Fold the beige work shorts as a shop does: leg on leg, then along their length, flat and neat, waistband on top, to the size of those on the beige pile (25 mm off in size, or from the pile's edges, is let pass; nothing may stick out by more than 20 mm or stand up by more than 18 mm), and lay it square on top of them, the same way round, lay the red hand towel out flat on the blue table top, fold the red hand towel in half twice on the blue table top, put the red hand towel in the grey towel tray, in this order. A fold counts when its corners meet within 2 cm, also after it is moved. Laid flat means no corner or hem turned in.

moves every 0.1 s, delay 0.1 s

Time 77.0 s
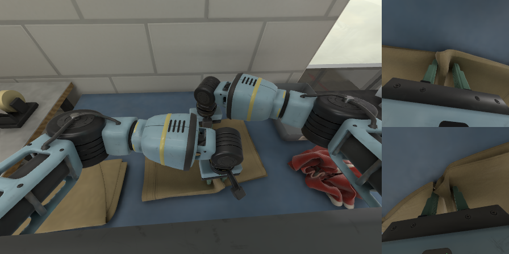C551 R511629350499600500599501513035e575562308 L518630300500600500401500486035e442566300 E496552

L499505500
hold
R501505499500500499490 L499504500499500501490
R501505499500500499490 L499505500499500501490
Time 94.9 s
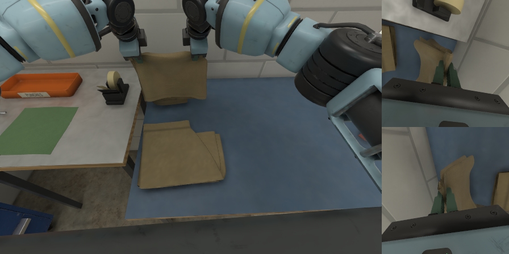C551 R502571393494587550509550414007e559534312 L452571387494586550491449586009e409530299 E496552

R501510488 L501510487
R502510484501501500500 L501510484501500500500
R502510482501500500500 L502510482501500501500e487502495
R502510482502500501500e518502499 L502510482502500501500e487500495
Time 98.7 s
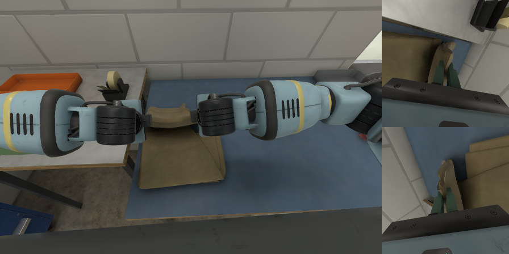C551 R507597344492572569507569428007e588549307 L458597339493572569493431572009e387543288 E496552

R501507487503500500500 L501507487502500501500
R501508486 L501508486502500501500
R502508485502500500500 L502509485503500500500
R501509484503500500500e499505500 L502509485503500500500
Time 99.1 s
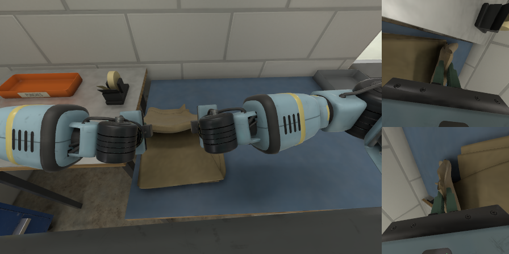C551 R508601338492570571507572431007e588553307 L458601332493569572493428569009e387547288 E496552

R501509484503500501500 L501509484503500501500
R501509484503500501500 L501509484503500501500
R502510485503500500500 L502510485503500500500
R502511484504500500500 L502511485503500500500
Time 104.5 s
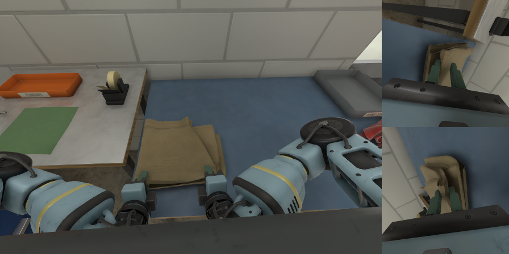C551 R512619304492557582506582443020e578575303 L462619298491557581495418557024e396580283 E496552

R500499500500500500503
hold
R500500500
hold
B499500500
B491500500
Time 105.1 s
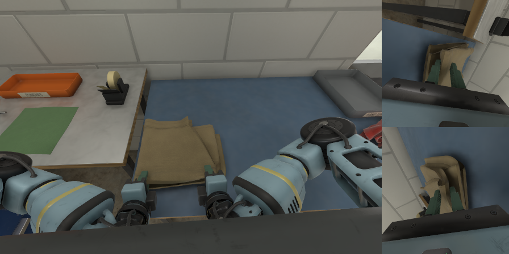C551 R512619304492557582506582443023e578575302 L462619299491557581495418557024e396579283 E496552

B477500500
B467500500
B469500500
B481500500
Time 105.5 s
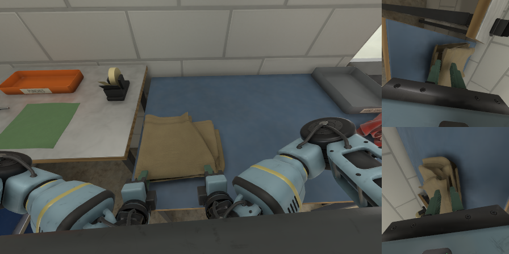C551 R512618304492557582506582443023e578576302 L462619299491557582495418557024e396580282 E496552

hold
hold
hold
hold
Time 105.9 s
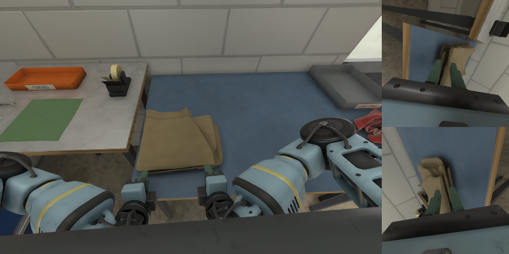C552 R512619304492557582506582443023e578575302 L462619298491557581495418557024e396579282 E496552

L500499498
hold
hold
hold
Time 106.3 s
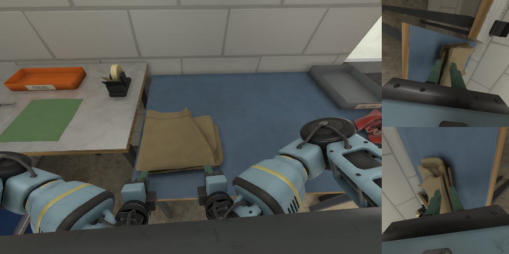C551 R512619304492557582506582443023e578575303 L462619298491557581495418557024e396579283 E496552

hold
R501499500498500500500 L503499500497500500500
R501498500495500499500 L506498500495500499500
R502497500493500499500 L508497500493500499500
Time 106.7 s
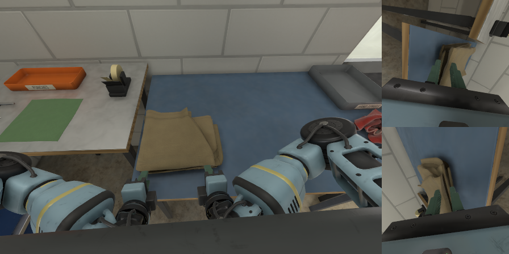C551 R512618304492558581506582442023e579575303 L462619299491559581494419558024e396579283 E496552

R502497500493500499500 L508498500492500499500
R502496500492500498500 L509497501491501498500
R502496501491500498500 L509496501490501498500
R501495502490501499500 L508495502489500498500
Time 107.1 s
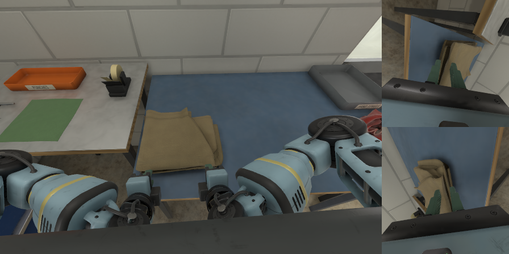C551 R513617304493566574507575434023e582573303 L466617299493568573493426567024e397579284 E496552

R501494502490501499500 L508495503489500498500
R501493502489500498500 L506494504489500498500
R501493503489500498500 L504493504488500498500
R500492507489500498500 L502492507487500498500e494487504
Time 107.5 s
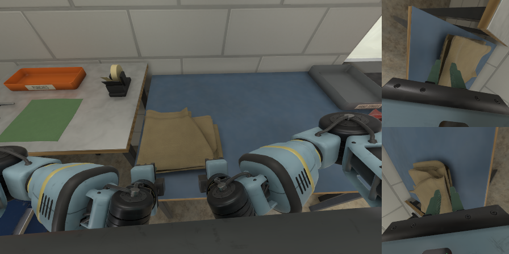C551 R513614305495578562509562422023e586569303 L469615300495580560491440580024e397576286 E496552

R498490510488500499500 L500490511487500499500
R497487515488500499500 L498488517487500499500
R496486520488500499500e505481504 L498487522486500499500
R495488525488500499500 L498487527486500499500
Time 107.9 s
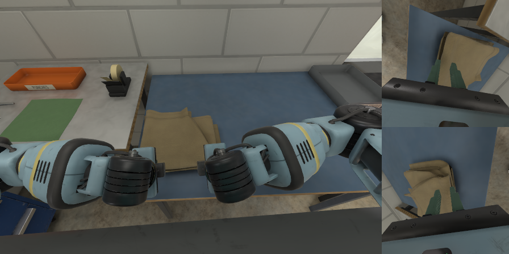C551 R513609309497588547510547412023e588563305 L469610306497590543490457590024e395569287 E496552

R494490528488500499500 L498490529487500498500
R494494529489500499500 L498494531488500498500
R492497530491500500497 L496497533490500499497
R489499534494500500500 L493499536492500500500
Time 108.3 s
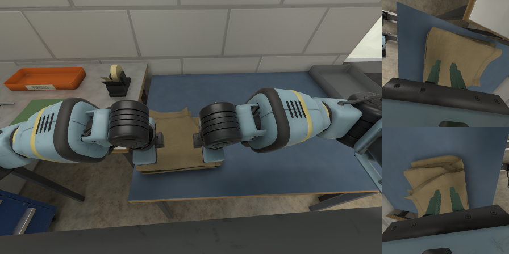C551 R510606321498595531510531406023e587559306 L468607319498597525490475596024e395565289 E496552

R485500538496500499500 L490500540493500499500
R482501541496500499500 L487501543494500499500
R481500542496500500496 L484501544495500500497
R481500542496500500500 L484501543495500500500
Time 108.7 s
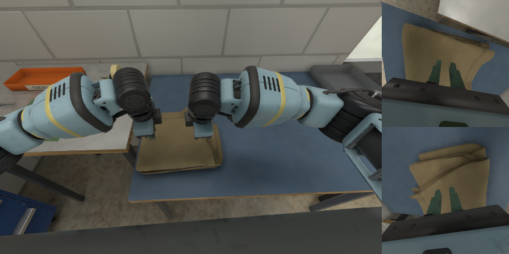C551 R504605336499597525510525404020e580558308 L464607334499599515490485598021e397563291 E496552

R481500540497500500500 L484500542495500499500
R482500537497500500500 L484501539496500499500
R484500533497500500497 L485501534496500500497e515490509
R487501528497500499500 L488501529495500500500e517490509
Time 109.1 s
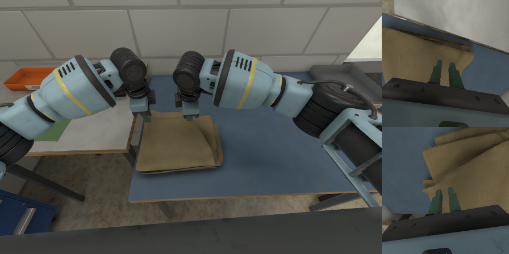C551 R495605354498598518510518402013e563555311 L457607353500600506490494599015e404559295 E496552

R490501523497500499500 L490501524496500500500
R494502518 L492504517497500500500
R496502514 L495504513
R497505511500500500500 L497507510
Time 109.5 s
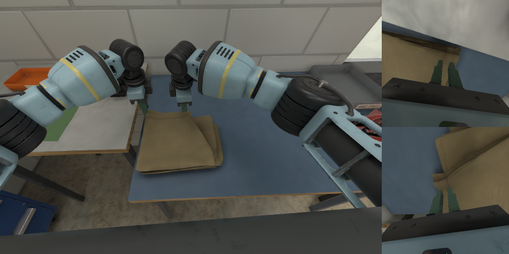C551 R492605363499599514510514401013e555554311 L453608362500600500490500599015e409557298 E496552

R498508509 L496510509
R499510507 L497512507
R498510505 L498512506
R499509504 L499510504
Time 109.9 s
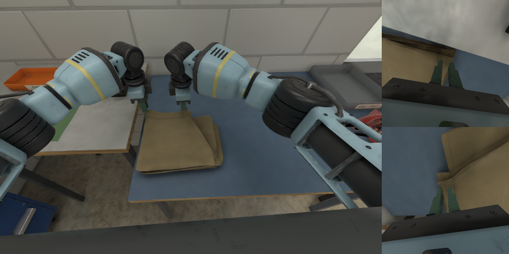C551 R491608367499599514510514401013e550555310 L452612365500600500490500599015e413558299 E496552

R500508503 L499509503
hold
hold
hold
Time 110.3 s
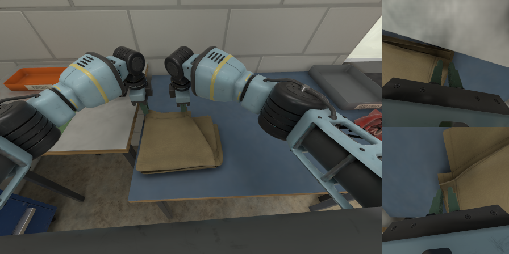C551 R490611368499599514510514401013e548556310 L451616367500600500490500599015e414559299 E496552

R500500500
R500501500 L500501500
R500503500 L501502499
R501505499 L501503498
R502507499 L501504498
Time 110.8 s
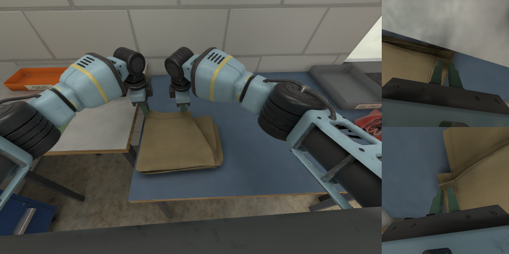C551 R490612368499599514510514401013e548556310 L451616367500600500490500599015e414560299 E496552

R502508499 L501505498
R503508499 L501506498499500500500
R503508500e503501500 L501506498
R504508500 L501505498
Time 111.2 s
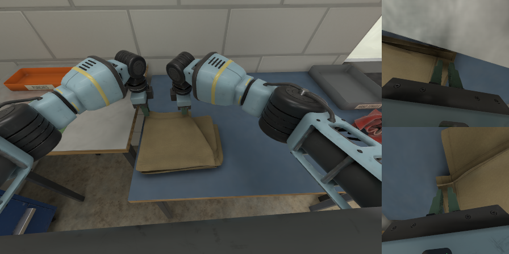C551 R491616368499599514510514401013e550558309 L452619366500600499490501599015e414561299 E496552

R505508500 L500504499
R506508500 L500504500
R505506501 L500504500
R504505501 L500503500
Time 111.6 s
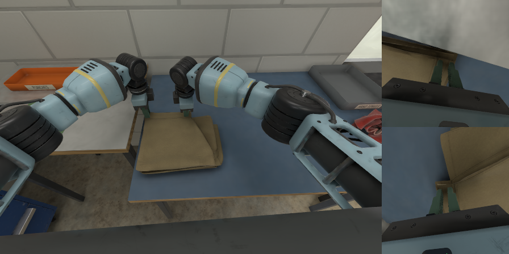C551 R493619368499599514510514401013e551559309 L452620365500600500490500599015e414562298 E496552

R504504500 L499503500
hold
hold
hold
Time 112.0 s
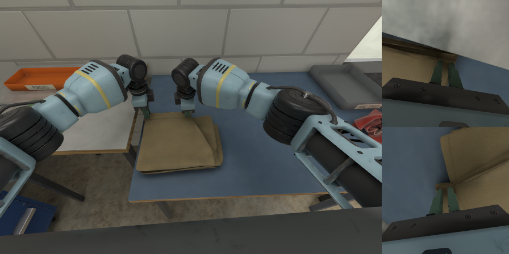C551 R494620368499599514510514402012e552560309 L452621365500600500490500599015e414562298 E496552

R502503501 L500502500
R502505501 L500504500
R501506501 L500505500
L500505500
R502506501 L499505500
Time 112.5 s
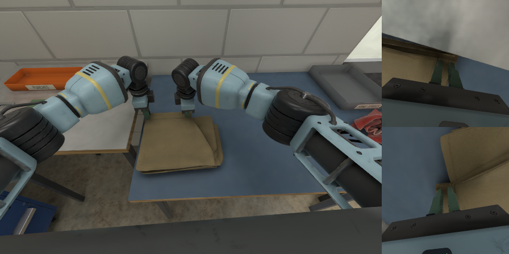C551 R494620369498599514510514402013e552560310 L452622365500600500490500599015e415563299 E496552

R502507501 L499505501
L500505501
R502508501 L500506501
L499507501
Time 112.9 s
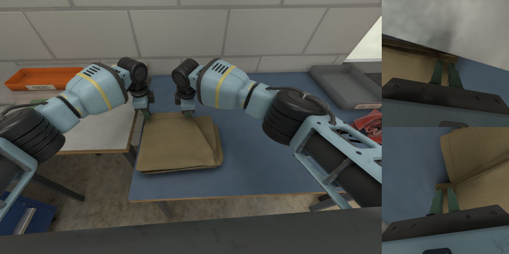C551 R494620369498599514510514402012e552560310 L452623366500600500490500599015e415563299 E496552

hold
L499507500
R503508502 L499508500
R504508502
R505508502
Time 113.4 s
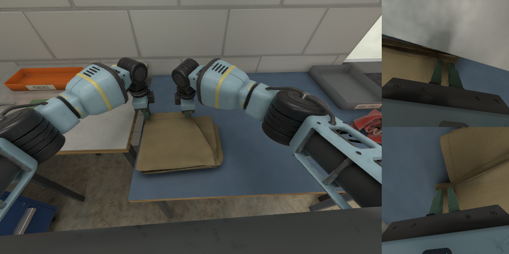C551 R494620369498599514510514402012e552560310 L452623366501600500490500599015e415563299 E496552

R506508502
R507508502
hold
hold
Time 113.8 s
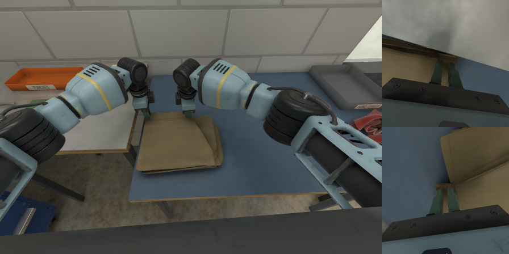C551 R495620369497599514510514402012e553561310 L452623366501600500490500599015e415563299 E496552

R506509502
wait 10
R506506502 L499505501
R506503502 L499503501
R505500502 L499499500
R503495501 L500495500
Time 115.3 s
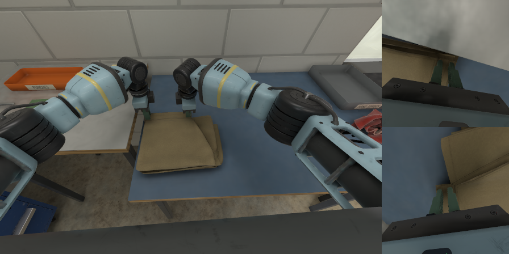C551 R495620369498599514510514401013e553560310 L452622365501600499490501599015e415563298 E496552

R502491500 L500490500
R502488499 L501487498
R503487495 L501486494
R505487491 L502486489
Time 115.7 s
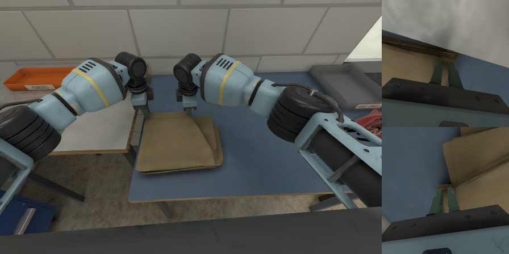C551 R496615368499599514510514402013e556558310 L452617364500600500490500599015e413561298 E496552

R508487488 L503485486
R509488486 L504486484
R509490487 L503488485
R508492489 L503491487
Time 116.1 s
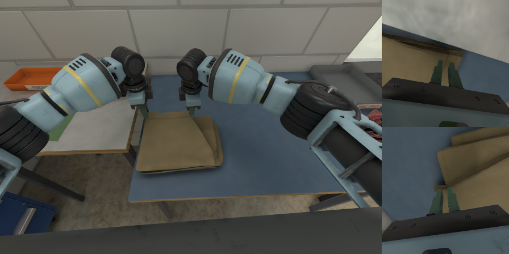C551 R500610362499599514510514402013e564557311 L453611358500600500490500599015e407561296 E496552

R505496493 L502495492
hold
hold
hold
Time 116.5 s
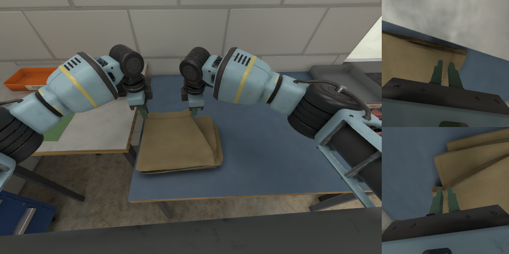C551 R501609360499599514510514402013e566557310 L454610356500600500490500599015e406560296 E496552

hold
hold
R500500500500497500500 L501500497500497500503
R499499501500494499504 L502499494500494500506
R498497501500492499500 L502498492500492500500
